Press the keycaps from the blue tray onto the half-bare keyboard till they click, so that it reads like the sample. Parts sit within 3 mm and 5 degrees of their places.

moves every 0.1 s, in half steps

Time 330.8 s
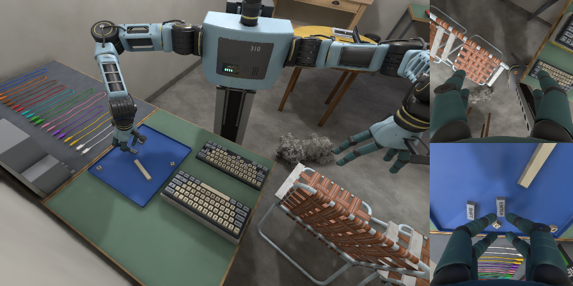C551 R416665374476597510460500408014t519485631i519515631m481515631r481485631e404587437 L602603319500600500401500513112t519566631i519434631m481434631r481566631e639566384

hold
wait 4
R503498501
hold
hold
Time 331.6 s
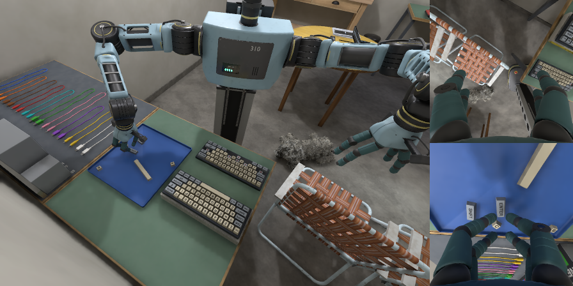C551 R416665374476597510460500408014t519485631i519515631m481515631r481485631e404587437 L602603319500600500401500513112t519566631i519434631m481434631r481566631e639566384

hold
hold
R500510504
R500520504
R500522504
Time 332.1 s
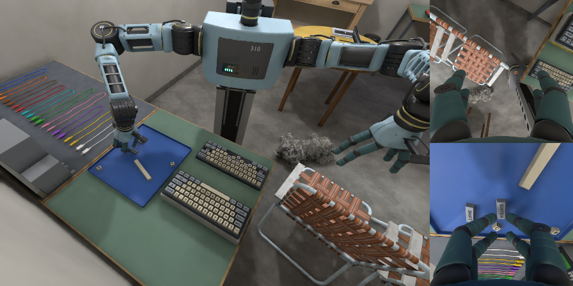C551 R416667375476597510460500408014t519485631i519515631m481515631r481485631e404587436 L602603319500600500401500513112t519566631i519434631m481434631r481566631e639566384

R499516503t500504500i500495500m500495500r500505500
R498510501
Rt500505500i500495500m500495500r500505500
Rt500505500i500495500m500495500r500506500
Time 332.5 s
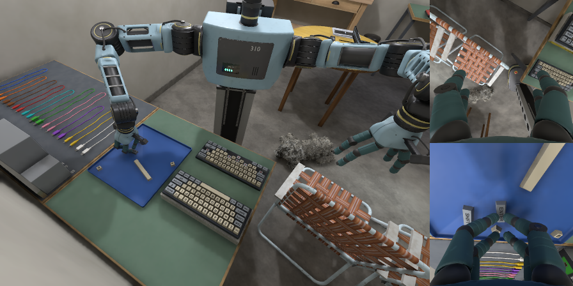C551 R416669374476597510460500408005t519490631i519510631m481510631r481490631e404587436 L602603319500600500401500513112t519566631i519434631m481434631r481566631e639566384

Rt500505500i500495500m500495500r500505500
Rt500505500i500495500m500495500r500505500
Rt500502499i500496498m500496498r500504498
Rt500507497i500487494m500487494r500513494
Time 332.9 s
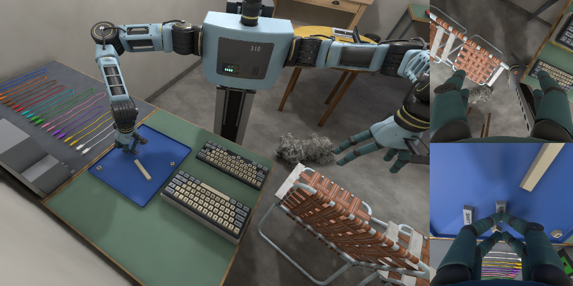C551 R416669375476597510460500408000t519493631i519507631m481507631r481494631e404587436 L602603319500600500401500513112t519566631i519434631m481434631r481566631e639566384

Rt500513493i500479488m500479488r500521488
R501498502t500515492i500477486m500477486r500523486
R504492502m500478487
R515478502t500513493i500480489m500482489r500519489
R533466503t500508496i500487493m500488494r500512494
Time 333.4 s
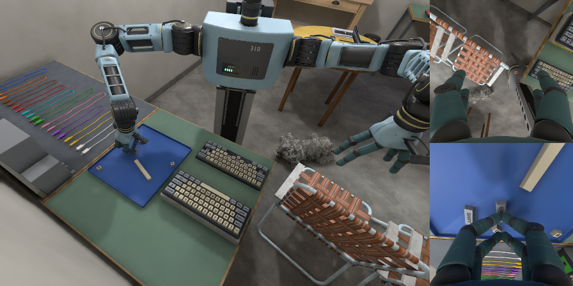C551 R417668375476597510460500408000t519493631i519507631m481505630r481495631e404587436 L602603319500600500401500513112t519566631i519434631m481434631r481566631e639566384

R567464506500502500500t500506497i500489495m500491495r500510495
R600468506500504500500e505490455
R632474508500506500500t500508497i500487494m500488494r500512494e510486433
R650476506500506500500t500510495i500484492m500485492r500515492e522484409
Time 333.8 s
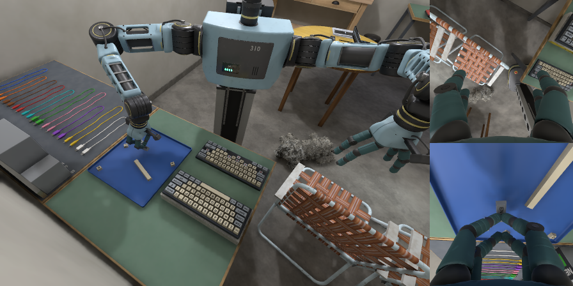C551 R432662375476597510459499409000t519493631i519507631m481506630r481495631e405586430 L602603320500600500401500513112t519566631i519434631m481434631r481566631e639566384

R659480510502506499500t500511495i500482491m500483491r500517491e531488394
R662482511502506499500t500513494i500480489m500481490r500519489e548486379
R663486510501508497500t500514493i500478487m500479488r500521488
R663488510501508497500t500515492i500477486m500478487r500522487
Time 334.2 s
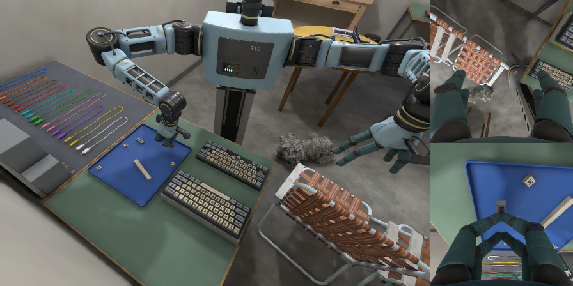C551 R457659376476596511456499410000t519493631i519507631m481506630r481495630e412583410 L602603319500600500401500513112t519566631i519434631m481434631r481566631e639566384

R663492510501506497500
R659498510501506497500
R636502510
R604508509501504497500
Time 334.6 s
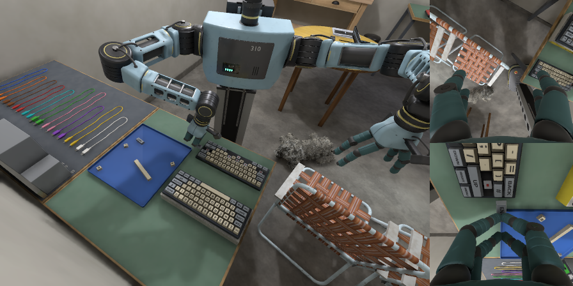C551 R488658378476596513452500412000t519494631i519507631m481506630r481495630e429585390 L602603319500600500401500513112t519566631i519434631m481434631r481566631e639566384

R563508506499504498500
R533510503
R511512503t500512494i500480489m500481490r500519490
R502514503t500508496i500487493m500488494r500512494
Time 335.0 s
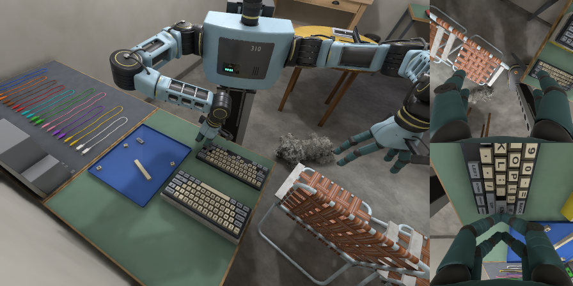C551 R496660378477596513451500413000t519494631i519507631m481506630r481495630e437587385 L602603319500600500401500513112t519566631i519434631m481434631r481566631e639566384

R499512503t500506497i500489495m500490496r500509495
R498510501
Rr500510495
hold
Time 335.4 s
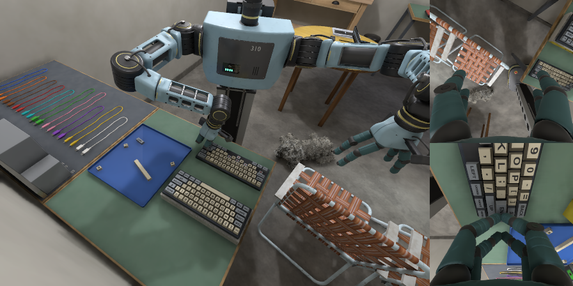C551 R496662378477596513451500413000t519493630i519507631m481506631r481494631e437588385 L602603319500600500401500513112t519566631i519434631m481434631r481566631e639566384

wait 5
R498500504
hold
hold
hold
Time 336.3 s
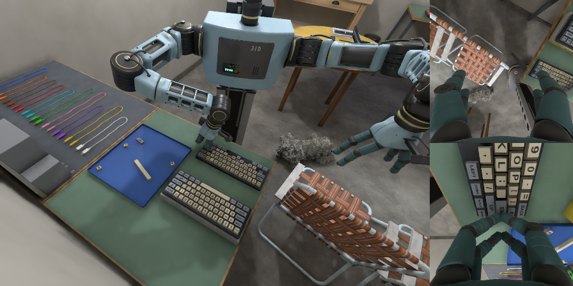C551 R496662378477597513451500413000t519493630i519507631m481506631r481494631e436588385 L602603319500600500401500513112t519566631i519434631m481434631r481566631e639566384

R497506502
R498510504
R498514504
R498514504
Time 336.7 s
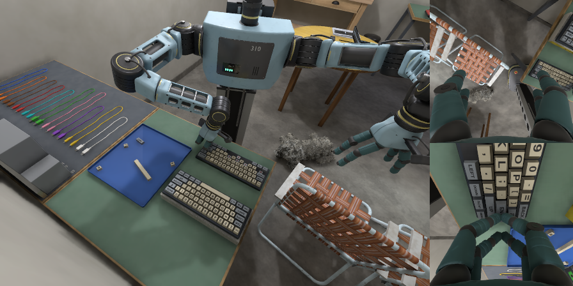C551 R496664378477597513451500413000t519493630i519507631m481506631r481494631e436589385 L602603319500600500401500513112t519566631i519434631m481434631r481566631e639566384

R498516504
R498518504
R498518504e503504498
R498522504t500508497i500487494m500488494r500513494e505502497
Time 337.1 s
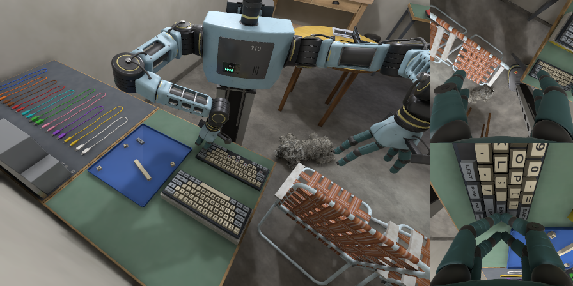C551 R496666378477597512451499413000t518493630i519507631m481506631r481494631e437589385 L602603320500600500401500513112t519566631i519434631m481434631r481566631e639566384

Rt500510496i500485492m500485492r500515492e503506498
Rt500511495i500482491m500483491r500517491
R497506502503500501500t500512494i500480489m500481489r500519489
R498494501t500513493i500477488m500479488r500521488
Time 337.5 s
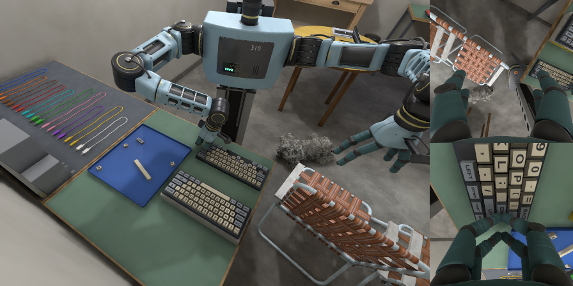C551 R496666379478597512450500413000t518494630i519507630m481505630r481495630e436589385 L602603320500600500401500513112t519566631i519434631m481434631r481566631e639566384

R498484501t500514493i500476487m500478487r500522487
R499476503
hold
Rt500512494i500481489m500481489r500520488
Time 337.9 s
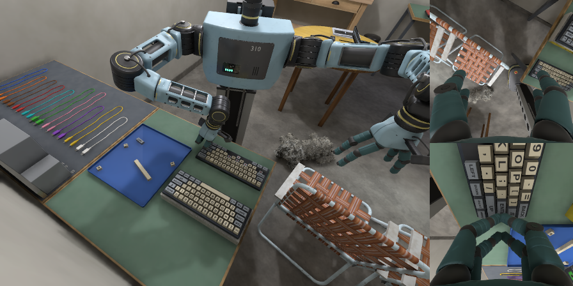C551 R496663379478597513451500413000t518495630i519505630m481505630r481495630e436588385 L602603319500600500401500513112t519566631i519434631m481434631r481566631e639566384

R499496503t500513493i500479488m500479487r500522487
R498498501
hold
R497498502500502500500
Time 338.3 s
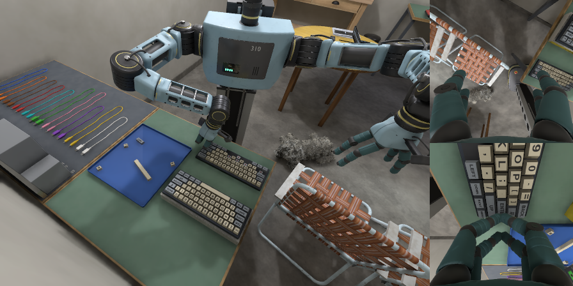C551 R496663378477597513450500413000t518495629i519505630m481505630r481495630e436587385 L602603319500600500401500513112t519566631i519434631m481434631r481566631e639566384

R491494505500512500500t500508496i500486492m500486492r500515492
R484488508500524500500t500497500i500500498m500499498r500501498
R466486514500548500500t500490502i500510501m500509501r500490501
R449486517500570500500t500490501i500511501m500510501r500489501
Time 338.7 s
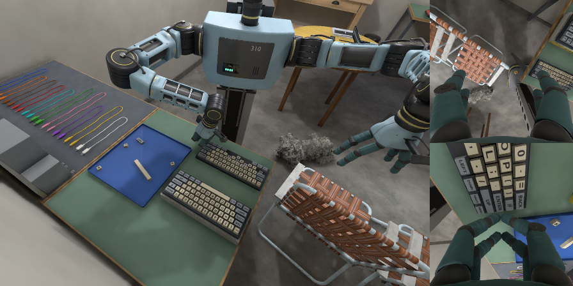C551 R492661380480597517435500424004t518489630i519509630m481509630r481491631e433587387 L602603319500600500401500513112t519566631i519434631m481434631r481566631e639566384

R433488520500590500500t500493501i500509502r500491501
R427490522500602500500
R424494521500608500500i500501500r500499500
R423496519501610502500e427496599
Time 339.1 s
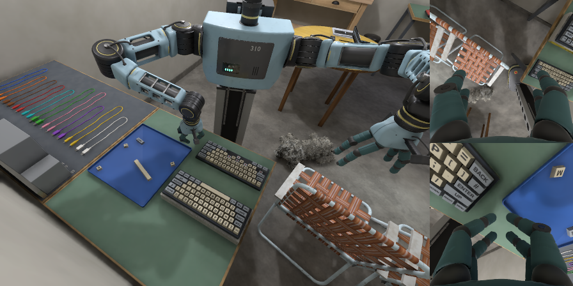C551 R480659383495597525403500477015t518485631i519515631m481516631r481484631e418587401 L602603319500600500401500513112t519566631i519434631m481434631r481566631e639566384

R422496518501610502500m500499500e433496609
R422496515501608502500t500501500r500501500e443494613
R423498512500608500500
R424500509500608500500
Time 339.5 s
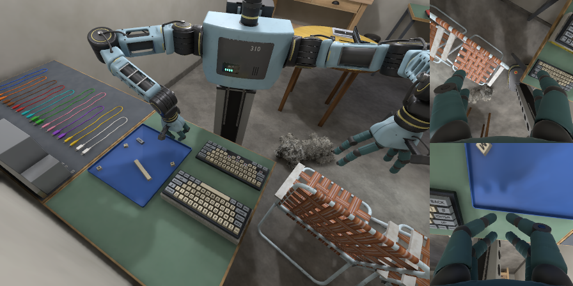C551 R466659386512597523410501544014t518485631i519515631m481515631r481485631e407586422 L602603319500600500401500513112t519566631i519434631m481434631r481566631e639566384

R420500507501610502500
R419502505501610502500
R418502504501608502500
R418504504501608502500
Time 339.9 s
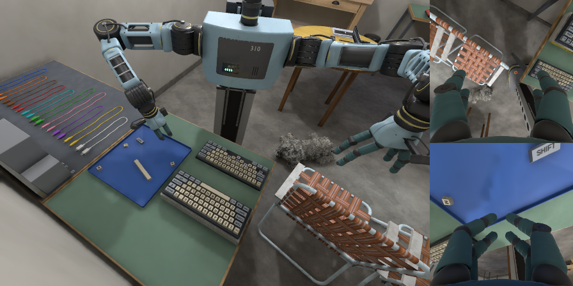C551 R452659386524596511458500591014t518485631i519515631m481515631r481485631e404587443 L602603319500600500401500513112t519566631i519434631m481434631r481566631e639566384

R415504503501608502500
R412506502500610500500
R409508502500610500500e519504580
R411512501501606502500e517506565
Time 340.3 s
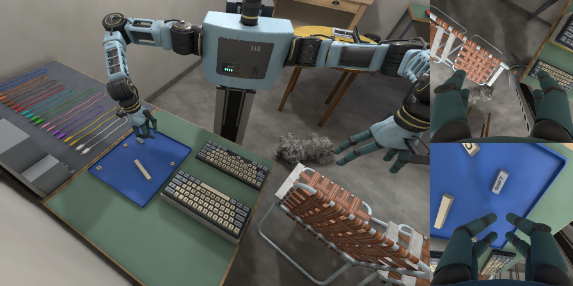C551 R436660386526596494525500597014t518485631i519515631m481515631r481485631e406587460 L602603319500600500401500513112t519566631i519434631m481434631r481566631e639566384

R426512501501588502500
R444512501499568503500
R466510502498542501500
R484508501498522501500
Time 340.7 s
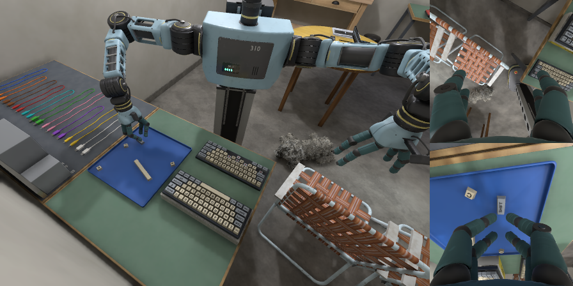C551 R427663385521597484560500580014t518485631i519515631m481515631r481485631e408588467 L602603319500600500401500513112t519566631i519434631m481434631r481566631e639566384

R497510499
R504512500
R506512499
R506510499
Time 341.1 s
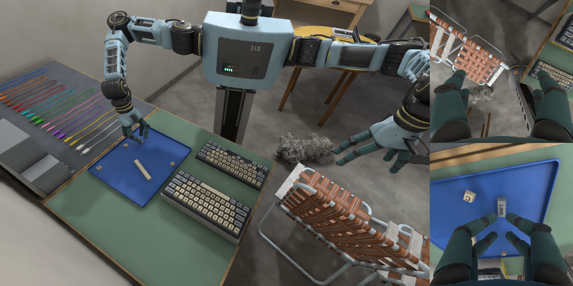C551 R427665385521597484561500579014t518485631i519515631m481515631r481485631e408588466 L602603319500600500401500513112t519566631i519434631m481434631r481566631e639566384

R504506500500500500500
R503502501
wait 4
R501498502
R503498501
hold
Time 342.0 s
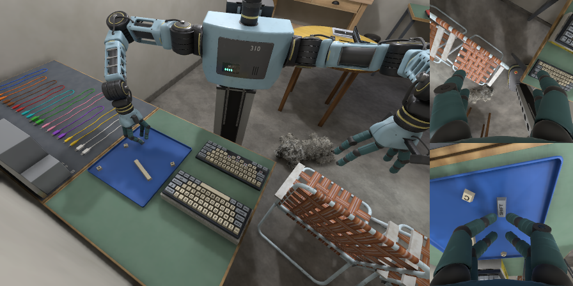C551 R427665385521597484561500579014t518485631i519515631m481515631r481485631e408588466 L602603319500600500401500513112t519566631i519434631m481434631r481566631e639566384

hold
hold
R501508502
R504518502
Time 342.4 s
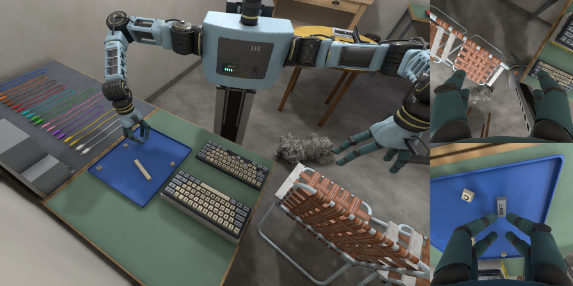C551 R427666385521597484561500579014t518485631i519515631m481515631r481485631e408588465 L602603319500600500401500513112t519566631i519434631m481434631r481566631e639566384

R504520502
R503516501t500504500i500495500m500495500r500505500
R501510502
R501506502t500505500m500495500r500505500
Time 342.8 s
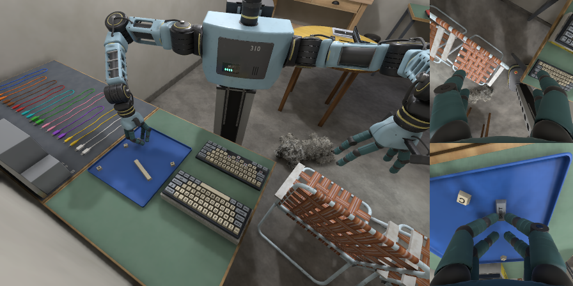C551 R428669384521597484561500579007t518489631i519512631m481511631r481489631e407587464 L602603319500600500401500513112t519566631i519434631m481434631r481566631e639566384

Rt500505500i500495500m500495500r500506500
Rt500505500i500495500m500495500r500505500
Rt500505500m500495500r500505500
Ri500495500
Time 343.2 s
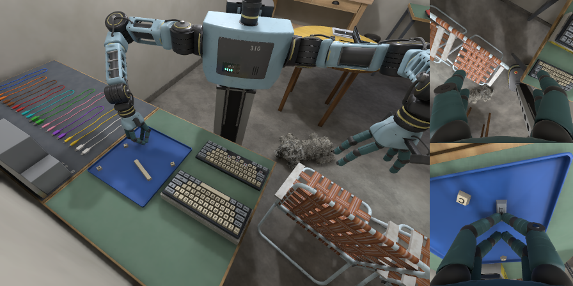C551 R428669385521597484561500579000t518494631i519508631m481507632r481493632e407587464 L602603319500600500401500513112t519566631i519434631m481434631r481566631e639566384

Rt500506497i500491496m500490495r500510495
Rt500511494i500483491m500482490r500519490
R500498500t500515491i500476486m500476485r500525485
R503492501
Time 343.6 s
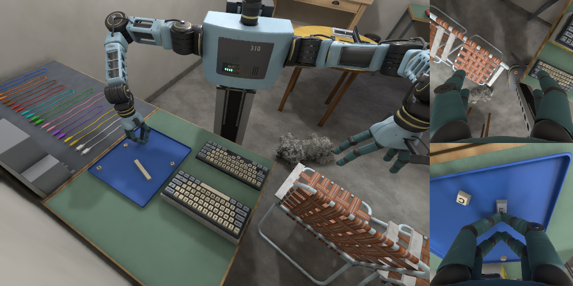C551 R428669384521597484561500579000t518494631i519507631m481505631r481495631e407587464 L602603319500600500401500513112t519566631i519434631m481434631r481566631e639566384

R517480497500498500500t500513493i500480488m500480488r500520488
R537470491t500508496i500486493m500487493r500513493
R576468482500496500500t500507497i500489495m500490495r500511495
R609472471
